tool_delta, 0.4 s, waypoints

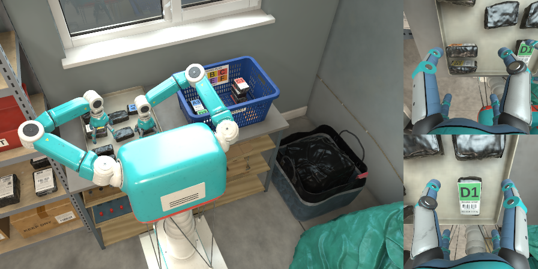R -284 1343 1201, 0 100 0, 92 0 -40, 126, tips 0 -73 123, 73 0 123, 0 73 123, -73 0 123. L -482 1244 1126, -1 100 1, 41 0 91, 121, tips 0 67 123, 68 0 124, 0 -67 123, -68 0 123. Base. Camera 1447, 0 75 67, 100 0 0

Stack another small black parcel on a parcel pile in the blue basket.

R494501574500501500500t500501500i499500500m500499500r501500500 L500500500500500500501t500501500i500500500m500499500r500500500
